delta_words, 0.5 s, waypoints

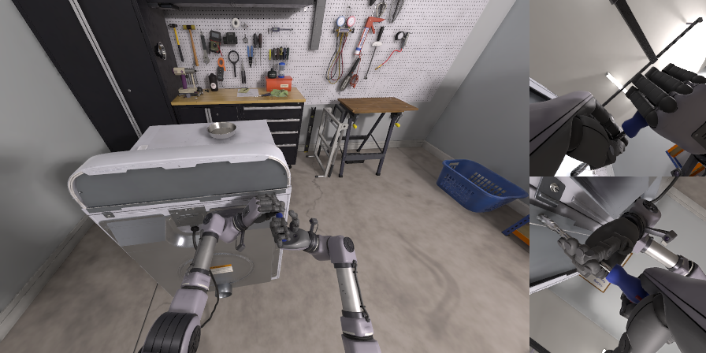R 39 417 321, -32 -94 5, -95 32 -1, 18, tips 8 8 124, 21 40 66, 5 41 68, -11 36 62, -27 36 54. L 57 483 394, 98 3 18, -3 100 -1, 0, tips 14 -47 122, 21 -51 125, 5 -46 123, -11 -48 122, -30 -57 109. Base. Head 0 40. Camera 1385, 0 64 76, 100 0 0

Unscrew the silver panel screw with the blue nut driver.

R right 53 up 1 tipaway 8 cw 2 tipleft 44 open 2t500500500i500503495m500499489r500502492l500500498 L left 9 up 4 away 5 tipaway 0 open 1t507465477i498524487m500508494r501506497l500501500 B500500500
